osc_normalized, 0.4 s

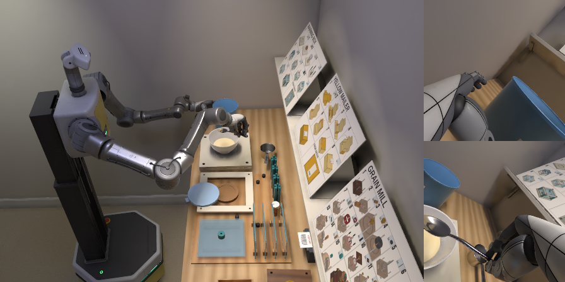R 772 -99 223, 25 -1 -97, 71 68 18, 2, tips 17 42 134, 25 60 135, 6 60 134, -11 57 132. L 711 297 82, 61 -76 -22, -78 -63 2, 104, tips 6 38 116, 25 -142 112, 7 -143 112, -11 -143 108. Base. Camera 520 -1621 1432, 6 78 -63, 99 -12 -6

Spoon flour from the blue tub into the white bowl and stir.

[-0.013, -0.011, -0.038, 0.019, 0.023, 0.067, 1.00, 0.000, 0.000, 0.000, 0.000, 0.000, 0.000, 0.000, 0.000, 0.000, 0.000, 0.000, 0.000, 0.000, 0.000, 0.000, 0.000, 0.000, 0.000, -1.00, 0.000, 0.000, 0.000, 0.000, 0.000, 0.000, 0.000, 0.000, 0.000, 0.000, 0.000, 0.000, 0.000, 0.000, 0.000]
